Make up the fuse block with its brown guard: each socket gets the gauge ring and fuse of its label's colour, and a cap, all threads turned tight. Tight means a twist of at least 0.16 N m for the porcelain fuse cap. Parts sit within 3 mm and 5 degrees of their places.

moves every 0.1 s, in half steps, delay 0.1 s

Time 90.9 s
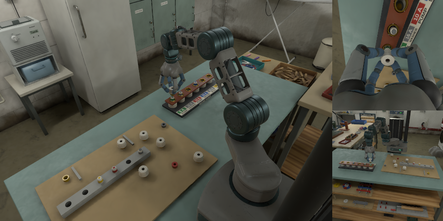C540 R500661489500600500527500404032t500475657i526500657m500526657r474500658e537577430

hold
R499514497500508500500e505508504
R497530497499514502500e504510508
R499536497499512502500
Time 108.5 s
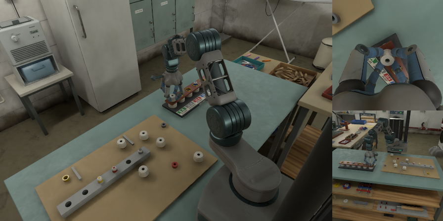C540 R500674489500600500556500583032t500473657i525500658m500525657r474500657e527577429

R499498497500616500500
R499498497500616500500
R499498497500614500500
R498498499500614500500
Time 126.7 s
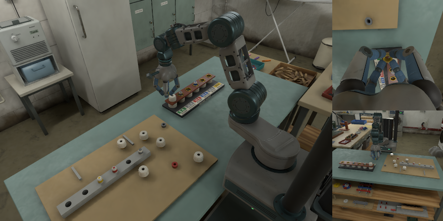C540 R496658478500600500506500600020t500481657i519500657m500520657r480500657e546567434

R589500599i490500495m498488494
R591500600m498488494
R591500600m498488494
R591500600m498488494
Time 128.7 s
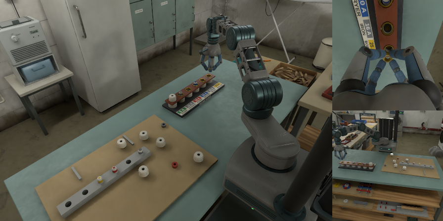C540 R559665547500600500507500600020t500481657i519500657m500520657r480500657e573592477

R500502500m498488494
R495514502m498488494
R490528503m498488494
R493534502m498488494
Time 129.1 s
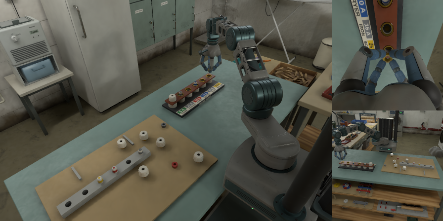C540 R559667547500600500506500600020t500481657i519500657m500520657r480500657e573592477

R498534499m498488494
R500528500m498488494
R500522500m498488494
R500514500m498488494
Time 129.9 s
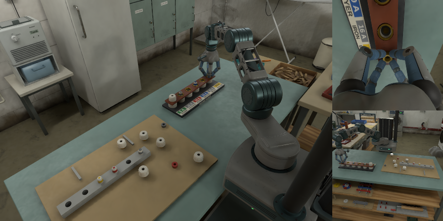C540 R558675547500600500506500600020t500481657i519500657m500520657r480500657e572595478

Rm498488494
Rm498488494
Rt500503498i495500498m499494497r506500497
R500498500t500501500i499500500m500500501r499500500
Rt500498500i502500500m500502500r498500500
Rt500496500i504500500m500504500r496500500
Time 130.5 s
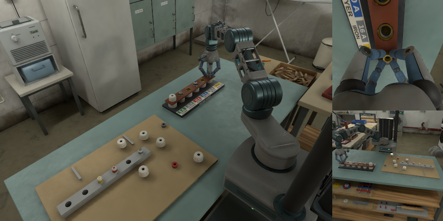C540 R558675547500600500506500600022t500480657i520500657m500521658r479500657e572595478

Rt500489500i511500500m500510499r490500500
Rt500482500i517500500m500516500r484500500
Rt500486500i514500500m500513500r487500500
hold
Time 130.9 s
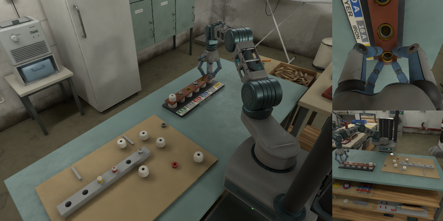C540 R558675547500600500506500600047t500466657i532500658m500533657r467500657e572595478

hold
hold
R501490498
R500474496
R491458478
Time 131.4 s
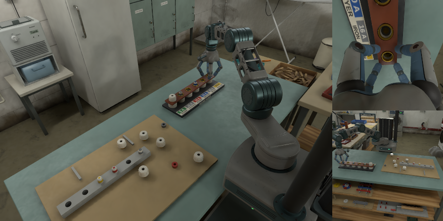C540 R558675547500600500506500600057t500462657i538500657m500538657r463500657e572594478

R481454448e501438458
R469462416e498420437
R463478394500498500500e494418423
R457490381
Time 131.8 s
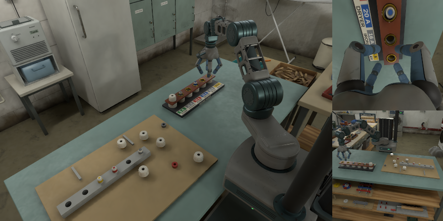C540 R554666537500600500507500600057t500462657i538500657m500538657r462500657e572583470

R455496374498498499500
R457498375
R457500375498498499500
R454500376
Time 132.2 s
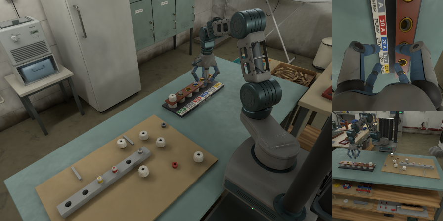C540 R546665515500600501505499600057t500462657i538500657m500538657r462500657e570569451

R454500376496498500500
R454500376496498500500
R456500377498498499500
R457500375498498499500
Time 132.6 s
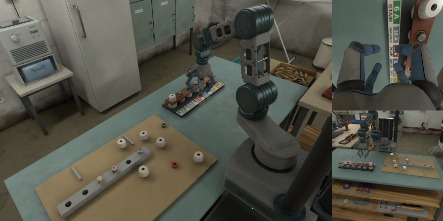C540 R536665487500600501504499600057t500462657i538500657m500538657r462500657e569562435

R457500375498498499500
R456500377e509494441
R454500376498498499500
R456500377
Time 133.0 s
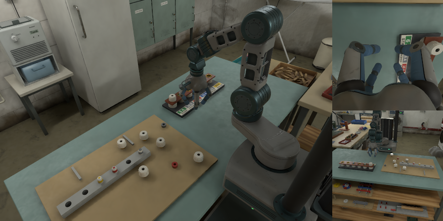C540 R528665464500600501503499600057t500462657i538500657m500538657r462500657e570560419

R454500376497496501500
R454498376
R456498377
R456500377498498499500
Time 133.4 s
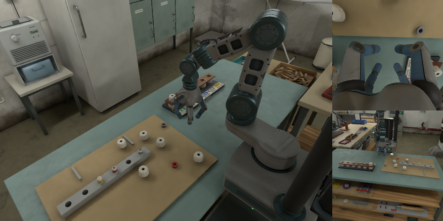C540 R518665438500600501501499600057t500462657i538500657m500538657r462500657e572560409

R455500379e479502477
R457500381498498499500e472498496
R458502384e460496509
R463510392497498501500e450496507
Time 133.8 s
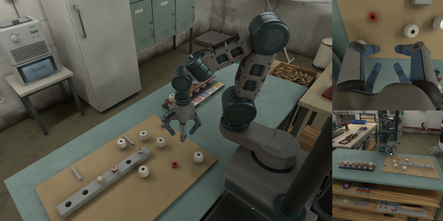C540 R508665410500600501500499600057t500462657i538500657m500538657r462500657e568560404

R467520406497498501500e443498498
R475532431e441500493
R483542460e445502492
R492542482e459504495
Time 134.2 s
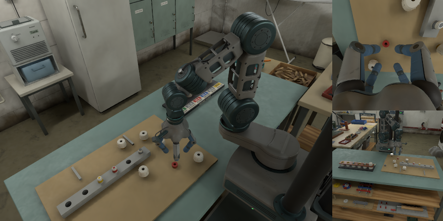C540 R501668392501600501499499600057t500462657i538500657m500538657r462500657e556560404

R497532497e473504498
R500520500e487504501
hold
hold
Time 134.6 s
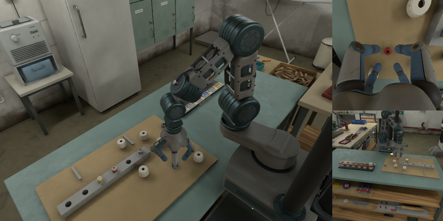C540 R500676388500600500499500600057t500462657i538500657m500538657r462500657e549561403

R499500502500498500500
hold
hold
R500518500t500505500i494500500m500494500r505500500
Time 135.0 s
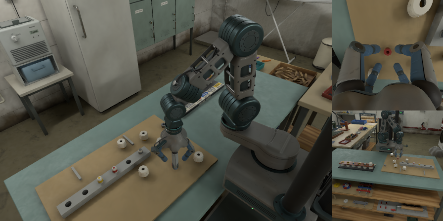C540 R500676388500600500498500600057t500462657i538500657m500538657r462500657e549561403

R500536500t500511500i488500500m500488500r511500500e471508498
R500542500t500511500i488500500e466512500
R500534500t500502500i498500500m500499500r501500500e476512502
R500520500t500504499i494500498m500494498r506500498
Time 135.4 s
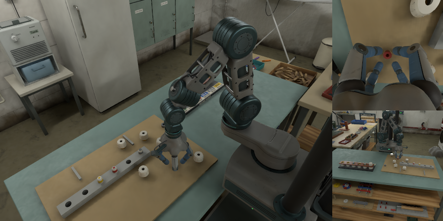C540 R500682388501600500498500600039t500471657i529500658m500529657r471500657e544562403

R500510500t500504500i497500500m500497500r504500500
R500504500t500504500r503500500
R502502501t500502501r502500501
Rt500502499i496500499m500497499r502500499
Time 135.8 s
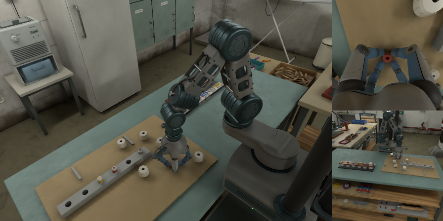C540 R500685388500600500498500600031t500475657i525500657m500525657r475500657e542563402

Rt500501500i499500500m500499500r501500501
hold
Rt500503501i496500501m500497501r503500501
Rt500504500m500496500r505500500
Rt500505500i495500500m500495500r505500500
Rt500505500m500495500r505500500
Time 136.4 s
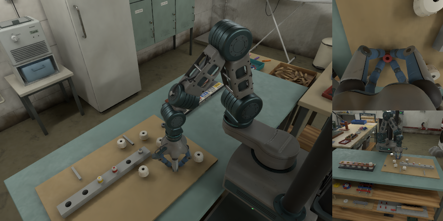C540 R500685388500600500498500600024t500479658i521500658m500522658r478500658e542563402

Rt500501500m500499500r502500499
Rt500503498i493500497m500495497r506500497
Rt500506496i488500494m500490494r511500494
Rt500508496i486500493m500488494r513500494
R500490500
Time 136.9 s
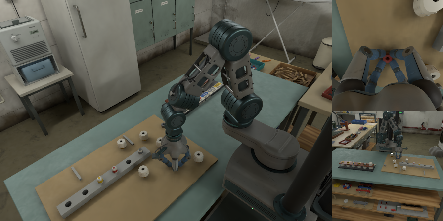C540 R500685388500600500498500600020t500480657i519500658m500520657r479500658e542563402

R500474500
R500448500
R500424500
R502408511
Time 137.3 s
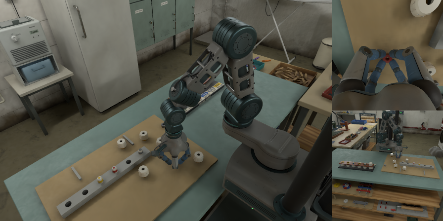C540 R500680388500600500498500600020t500481657i519500657m500519657r480500657e547562404

R506400534
R513418569
R518452601
R521482621
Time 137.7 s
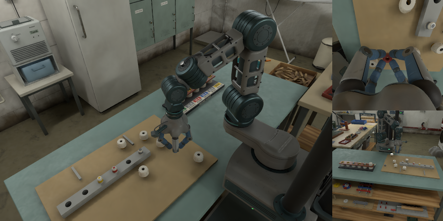C540 R501661395500600500498500600020t500481657i519500657m500519657r480500657e562560411

R523494628
R525498629
R525500629
R523500628
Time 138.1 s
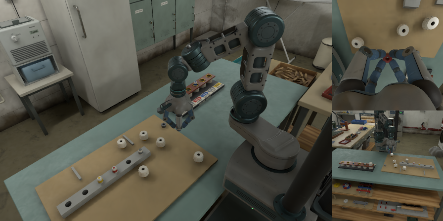C540 R506658420500600499498501600020t500481657i519500657m500519657r480500657e570560416

R523500628
R523500628
R523500626
R523500626
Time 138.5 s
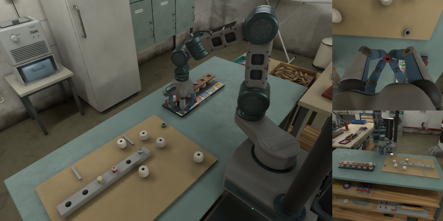C540 R511659447501600499498501600020t500481657i519500657m500519657r480500657e570560423

R525500629
R525500629
R523500628
R522500625
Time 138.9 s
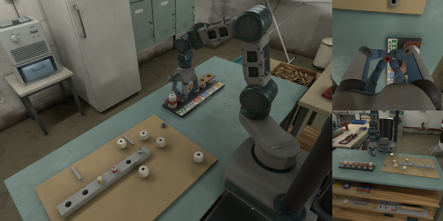C540 R516659474501600499498501600020t500481657i519500657m500519657r480500657e567563433

R521502621e492530567
R519504610
R517506598
R512512577
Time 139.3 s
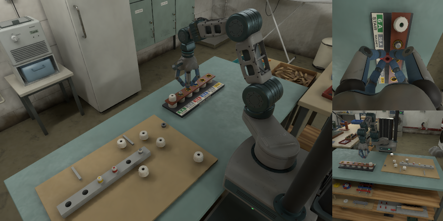C540 R521659499501600499498501600020t500481657i519500657m500519657r480500657e564569447

R509522557
R505526534
R501524515
R497516501
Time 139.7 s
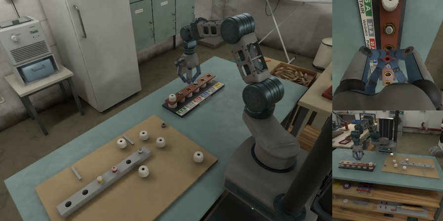C540 R524663512500600499498501600020t500481657i519500657m500519657r480500657e562575456

R499508497
hold
hold
hold
R498514499
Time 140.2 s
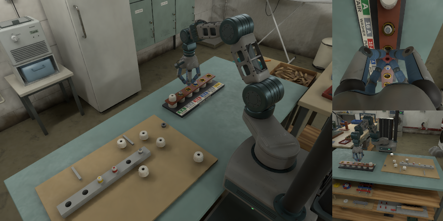C540 R523665512500600500498500600020t500481657i519500657m500519657r480500657e562575456

R496528499
R498536499
R498534499
R500528500
